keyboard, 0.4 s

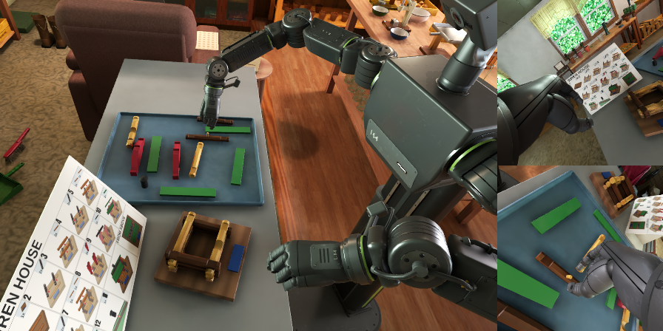R -50 769 933, -10 95 28, -2 28 -96, 15, tips 13 20 105, 13 59 105, 5 37 62, -8 34 56, -18 32 50. L 111 486 241, -25 96 14, 97 25 -1, 18, tips 13 -18 104, 13 -61 105, 5 -37 62, -8 -34 56, -18 -33 50. Base. Camera 861, 8 72 69, 99 -11 0

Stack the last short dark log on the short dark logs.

R> d5 f15 w62 i2 q1 j3 L> x1
